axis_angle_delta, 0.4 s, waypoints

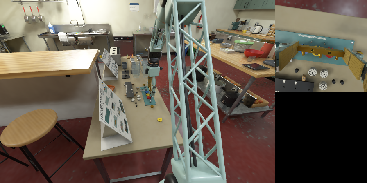R 718 -374 89, 0 0 -100, -92 38 0, 123. Base. Head -31 36. Camera 55 164 680, 69 -41 -59, -51 -86 0

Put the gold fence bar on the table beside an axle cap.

position: -7.2 11.6 0.2; rotation: -0.43 0.87 0.24 0.3; gripper: 11.4
base: 0.0 0.0 0.0
